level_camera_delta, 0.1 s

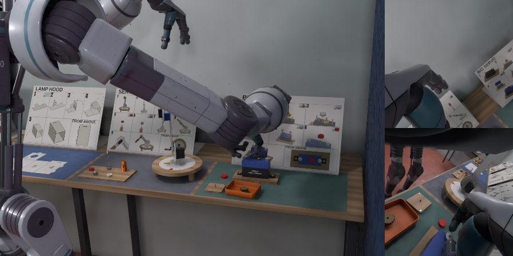R 168 625 1542, -1 100 0, -99 -1 15, 9, tips 24 37 133, 26 79 135, 9 54 93. L -73 192 1644, 0 100 0, -52 0 -85, 119, tips 21 14 152, 30 -130 154, 6 -130 154. Base. Camera 704, -1 31 95, 100 5 0

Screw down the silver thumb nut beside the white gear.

R500500500499500500498t501502500i501497500m500500500 L500500500 B500500500
